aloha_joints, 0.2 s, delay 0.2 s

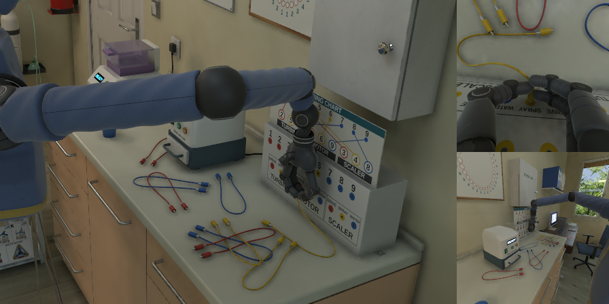R joints 111 37 -119 87 -72 15 35, 883 -301 985, 5 1 -100, -24 97 0, 0, tips 0 -12 160, 15 3 158, -15 12 161. Torso joints 685. Base. Camera 79 -1747 1909, 33 84 -44, 94 -34 5
[1.930, 0.644, -2.070, 1.515, -1.263, 0.266, 0.609, 0.00, 0.000, -0.012, 0.160, 0.015, 0.003, 0.158, -0.015, 0.012, 0.161, 0.685, 0.000, 0.000, 0.000]

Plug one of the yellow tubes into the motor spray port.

[1.926, 0.636, -2.069, 1.500, -1.264, 0.271, 0.611, 0.00, 0.000, 0.002, 0.150, 0.015, -0.003, 0.154, -0.015, -0.004, 0.153, 0.685, 0.000, 0.000, 0.000]
